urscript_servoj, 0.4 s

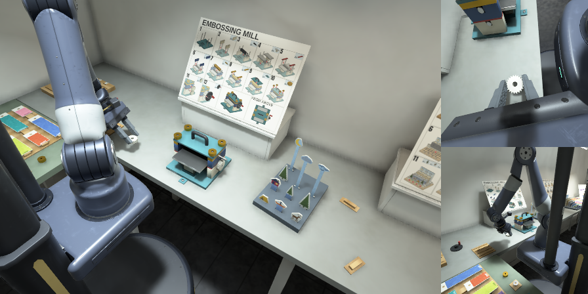R joints -52 30 116 -32 62 150, 289 125 49, 15 -58 -80, -97 -25 0, 34. Torso joints 454. Base. Camera -202 -535 702, 65 38 -66, 54 -84 5
servoj([-0.9120, 0.5299, 2.0297, -0.5647, 1.0771, 2.6252])
rq_move(176)
set_torso([0.454])
set_base([0.000, 0.000, 0.0000])

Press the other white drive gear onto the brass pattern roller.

servoj([-0.5985, 0.0278, 2.1535, -0.3681, 1.1221, 2.1448])
rq_move(198)
set_base([0.000, 0.000, 0.0005])
